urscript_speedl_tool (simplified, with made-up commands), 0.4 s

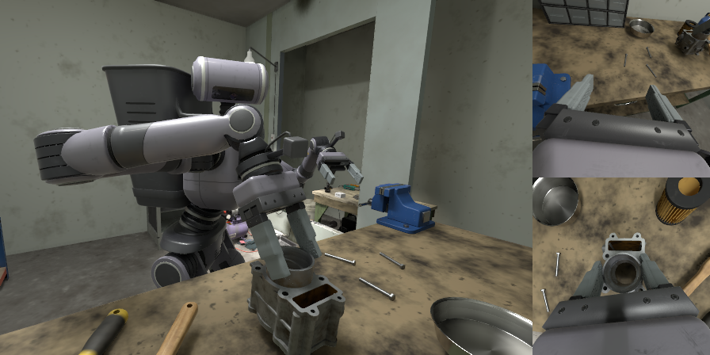R 46 173 343, 39 85 -36, -69 1 -73, 65. L 259 138 832, 26 47 -84, -95 0 -30, 94. Camera 297, 1 17 99, 100 -3 0

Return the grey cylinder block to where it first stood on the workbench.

right: speedl(in_tool([-0.033, 0.023, 0.056, -0.02, 0.00, 0.04]), a=5)
right: rq_move(106)
left: speedl(in_tool([0.000, 0.000, 0.000, 0.00, 0.00, 0.00]), a=5)
left: rq_move(1)
